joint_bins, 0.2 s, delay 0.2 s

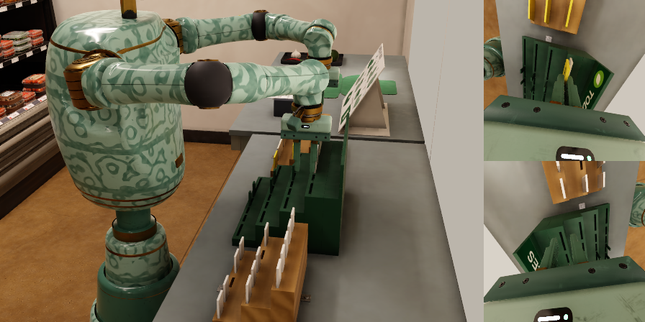R joints 103 26 -105 89 -110 95 -58, 496 -119 233, 0 0 -100, -100 0 0, 24. L joints 96 42 -89 94 -125 113 -75, 494 222 262, 0 1 -100, 100 1 0, 4. Torso joints 416. Base. Camera 610 -1361 778, -19 90 -39, 98 20 -1

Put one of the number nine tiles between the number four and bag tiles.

130 144 125 136 127 127 120 55 128 102 132 114 125 133 137 0 126 128 128 128
